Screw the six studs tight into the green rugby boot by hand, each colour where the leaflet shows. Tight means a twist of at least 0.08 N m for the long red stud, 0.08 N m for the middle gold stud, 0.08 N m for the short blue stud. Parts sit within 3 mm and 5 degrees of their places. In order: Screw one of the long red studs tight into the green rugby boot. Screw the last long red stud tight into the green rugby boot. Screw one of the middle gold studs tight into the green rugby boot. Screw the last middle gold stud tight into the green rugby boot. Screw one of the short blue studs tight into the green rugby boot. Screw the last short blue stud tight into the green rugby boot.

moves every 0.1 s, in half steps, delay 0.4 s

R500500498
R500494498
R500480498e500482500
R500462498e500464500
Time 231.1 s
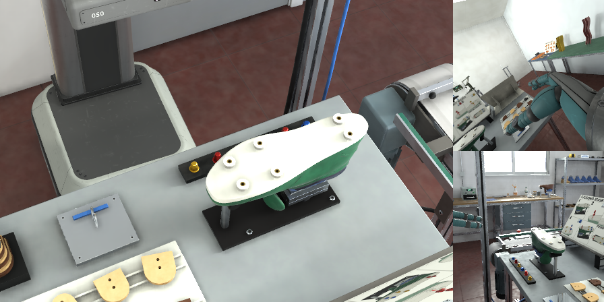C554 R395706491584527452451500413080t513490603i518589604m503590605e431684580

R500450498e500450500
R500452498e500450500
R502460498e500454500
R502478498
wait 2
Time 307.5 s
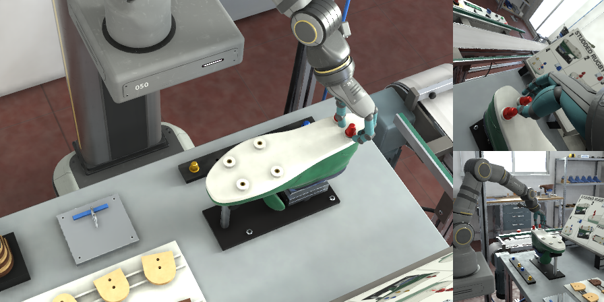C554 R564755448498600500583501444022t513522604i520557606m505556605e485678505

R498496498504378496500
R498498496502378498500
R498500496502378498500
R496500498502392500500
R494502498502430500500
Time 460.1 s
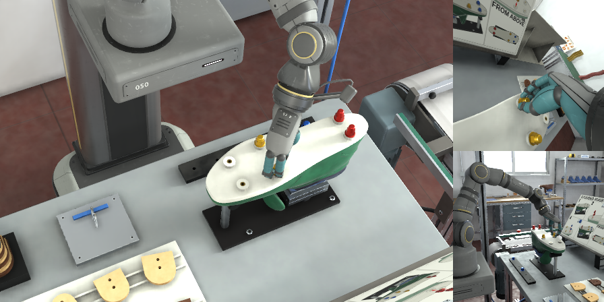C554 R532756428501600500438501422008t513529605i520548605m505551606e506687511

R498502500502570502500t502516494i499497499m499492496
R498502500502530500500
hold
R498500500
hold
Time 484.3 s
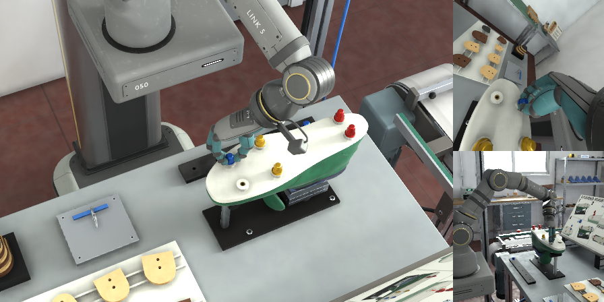C554 R512757433499600501400499502009t512527604i520547605m506549606e491687492

R500500500500404500500t500497500i500502500m500503500
R500498500500384500500t500495500i500508500m500508500
R500498500500378500500t501497500i500508499m500506499
R498500500500378500500t501499500i500506500m500503499
R498500500500378500500i500502500
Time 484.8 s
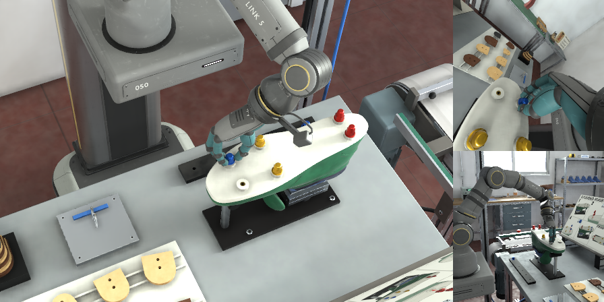C554 R512757433500600500404500473013t511525605i520549606m505552606e487681499

R498498500500384500500m500499500
R498498500502390498500
R498498500502404498500
R498498496500422498500
R498498496498436498500
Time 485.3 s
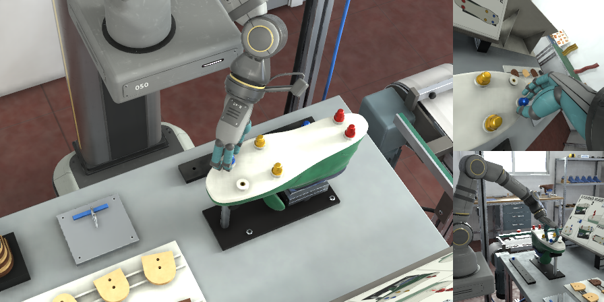C554 R513757433499600500468500405023t512522605i520557605m505557605e475673514

R498500496500440498500
R498498496500440500500
R498498496500436500500
R500500498500434500500
R502498498500430498500
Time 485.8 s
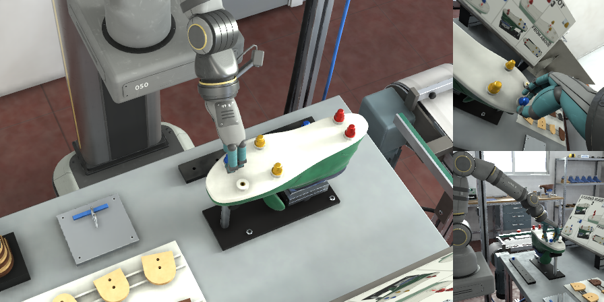C554 R512757434500600501534501406022t512522605i520557605m505557605e470672518

R502498498500414498500
R500498498500396498500
R500500498500382498500
R500500498500376498500
R498502500500376500500
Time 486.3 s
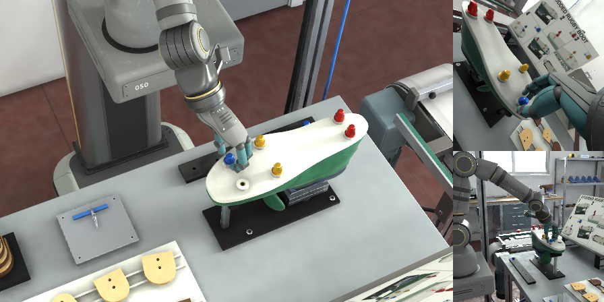C554 R512757433499600500576501435022t512522605i520557605m505557605e470673512

R496502500502376500500
R498502500502378500500
R498500498502378500500
R500500498500378500500
R500500500500382500500
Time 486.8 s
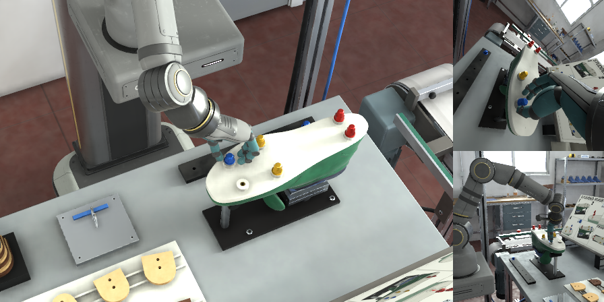C554 R512757433500600499597500523022t512522605i520557605m505557605e472681493

R500500500500418502500
R500500500500458502500
hold
R498500500
hold
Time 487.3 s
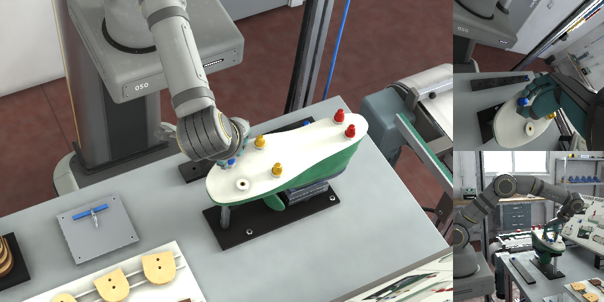C554 R512757433501600500537500593022t512522605i520557605m505557605e478694478

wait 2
Rt500505500i500495500m500495500
hold
Rt500505500i500495500m500494500
Rt500505500i500495500m500494500
Rt500503500i500495500m500494500
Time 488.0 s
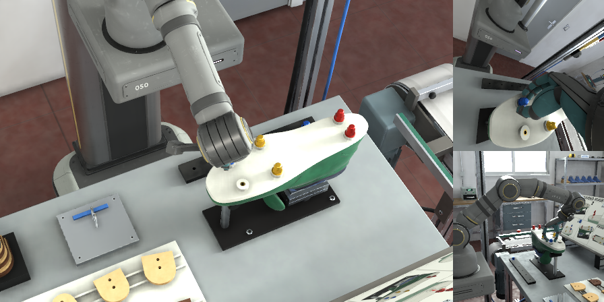C554 R512757433500600500527500596020t512523605i520556605m505556605e479695478

Rt500499500i500495500m500499500
Ri500494500m500500499
Rt501505498i499499499m500496498
Rt501511497i499497498m500494497
Rt501515496i498496498m499492497
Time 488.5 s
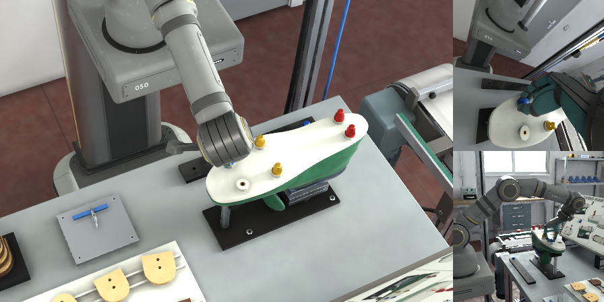C554 R512757433500600500527500596010t512526605i520549606m505550606e479695478

R500500498500520500500t501512497
R500500500500562500500t500511497
R500500500500600500500t500512497i499495498m500491497
R500500500500618500500t500510497m500492497
R500500500500622500500t500512496
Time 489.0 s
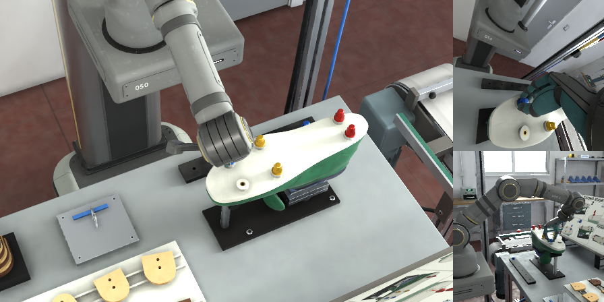C554 R512757433500600500530500595008t513528605i520548605m505550606e478695478

R500500500500624500500t501514495i499495498
R500500500500624500500t501515495m500491496
R500500500500624500500
R500500500500622500500
R500500500500622500500m499491496
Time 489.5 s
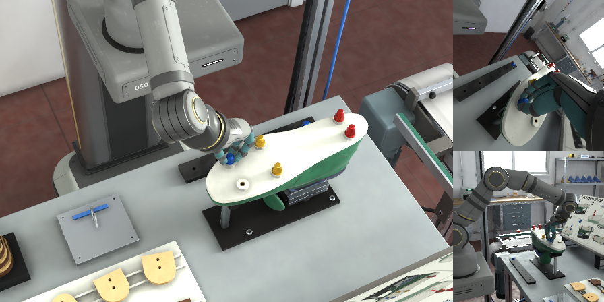C554 R512757433500600500593500537008t512528605i520547605m505549606e471682491

R500500500500614500500
R500502500500594500500
R500502500500576500500
R500502500500566502500
R500502500500562502500
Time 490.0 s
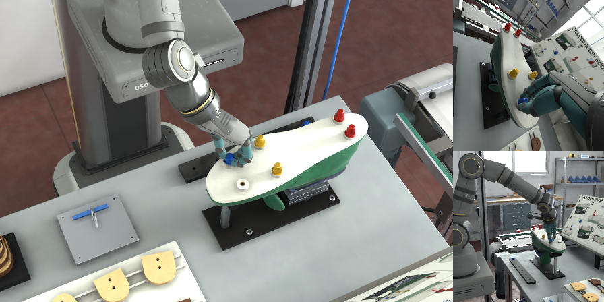C554 R512757433500600500583500444008t512528605i520547605m506550606e470674512

R500502500502560500500
R502502500502558500500
R502502500502558502500
R502502500500570502500
R500502498500588502500
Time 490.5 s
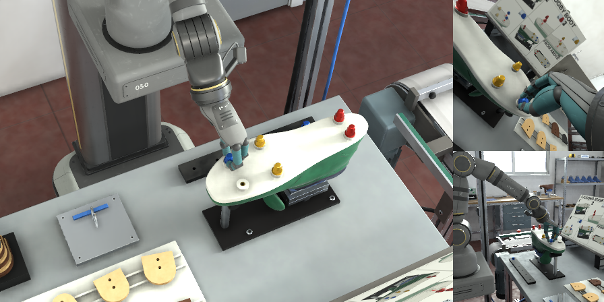C554 R512757433500600500540500408007t512529604i520547605m506551606e470672518

R500502498500604502500
R500500496500616502500
R500500496500622502500
R500500496500624502500
R498500496500624502500
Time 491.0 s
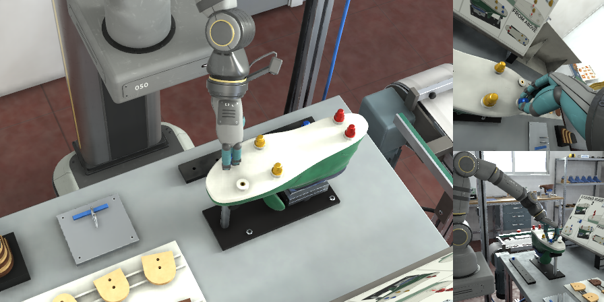C554 R513757433501600501479501402007t512529604i520547605m506551606e474673515

R498500498500624502500
R498500498502608502500
R500500498502566502500
hold
hold
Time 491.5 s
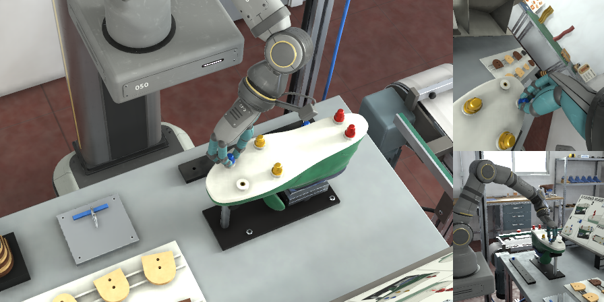C554 R512757433501600499407501463007t512529604i520547605m506550606e486681499

Rt502510497i500497499m499491496
R500500500500500500500
hold
Rm500492497
Rt501506498i499498499m500495498
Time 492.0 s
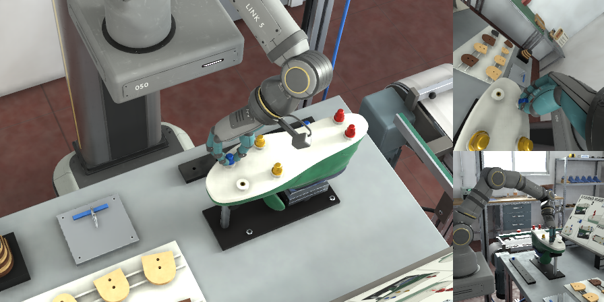C554 R512757433500600500400500491007t512529604i520547605m506551606e490685494

R498500500t500501500i500499500m500499500
R498500500500492500500t500499500i500501500m500501500
R498500502500480500500t500499500i500501500m500502500
R500500500500456500500t500498500i500502500m500503500
R498500500500422500500t500498500i500503500m500504500
R498500500500392500500t500494500i500508500m500506500
R498498500500376500500t500496500
